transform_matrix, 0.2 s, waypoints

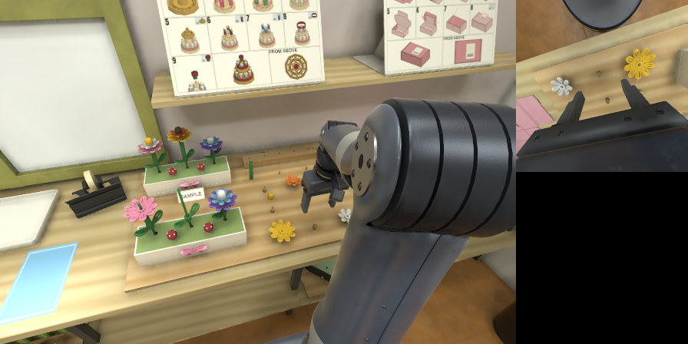R 413 -137 124, 5 1 -100, -2 100 1, 71. Base. Head -14 41. Camera 22 133 634, 73 -18 -66, -24 -97 0
matrix: -0.999 -0.016 0.047 0.413 -0.016 1.000 0.011 -0.137 -0.047 0.010 -0.999 0.124; gripper: 0.071
base: 0.000 0.000 0.000
head: -0.247 0.719

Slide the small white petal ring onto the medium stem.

matrix: -1.000 -0.008 0.029 0.414 -0.007 1.000 0.007 -0.188 -0.029 0.007 -1.000 0.108
